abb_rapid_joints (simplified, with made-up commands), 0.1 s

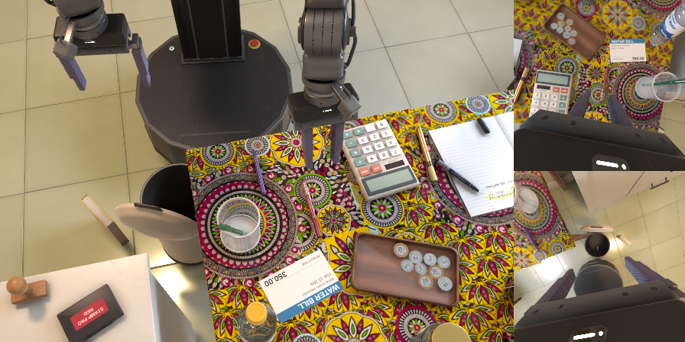R joints -15 27 -2 93 -20 66 23, 530 -134 963, 0 0 -100, 0 -100 0, 110. L joints -1 41 -3 78 -29 45 22, 683 249 893, 31 5 -95, 15 -99 -1, 40. Torso joints 529. Camera 1104 109 1676, -45 2 -89, 6 100 -1
T_ROB_R: MoveAbsJ [-15.2,27.4,-2.3,93.1,-20.4,65.6,22.6], v10, fine, tool0;
T_ROB_R: g_MoveTo 110.0;
T_ROB_L: MoveAbsJ [-0.6,41.3,-2.8,78.1,-29.0,44.5,22.4], v10, fine, tool0;
T_ROB_L: g_MoveTo 40.0;
Set_torso [528.9];

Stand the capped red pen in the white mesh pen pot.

T_ROB_R: MoveAbsJ [-15.2,27.4,-2.3,93.0,-20.3,65.7,22.6], v10, fine, tool0;
T_ROB_L: MoveAbsJ [-0.3,49.8,-3.3,68.7,-29.3,41.7,23.2], v400, fine, tool0;
